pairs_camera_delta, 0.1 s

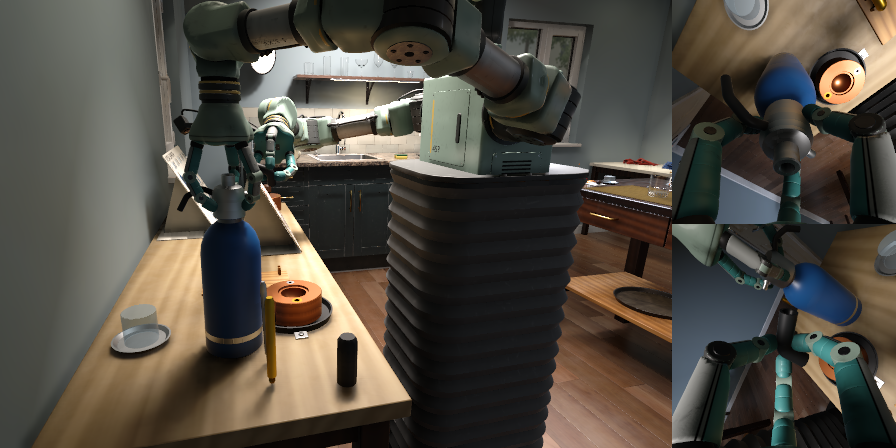R -128 -103 794, 5 66 -75, -6 75 66, 15, tips 0 -15 146, 14 9 146, -13 8 146. L -173 -36 643, -1 96 26, 3 -26 96, 43, tips 0 29 145, 15 -23 144, -33 -5 145. Base. Camera 391, 1 -97 -26

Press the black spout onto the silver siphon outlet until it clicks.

R: position x=+35 y=+23 z=-51 rotation rx=-9.0 ry=-0.1 rz=-11.5 grip=-15 thumb thumb_x=+2 thumb_y=+9 thumb_z=-4 index index_x=-21 index_y=-10 index_z=-13 middle middle_x=+17 middle_y=-4 middle_z=-8 | L: position x=+0 y=-2 z=+0 grip=-15 thumb thumb_x=+0 thumb_y=-26 thumb_z=-12 index index_x=-25 index_y=+21 index_z=-19 middle middle_x=+38 middle_y=+15 middle_z=-20 | base forward=+0 left=+0 turn_left=+0.0
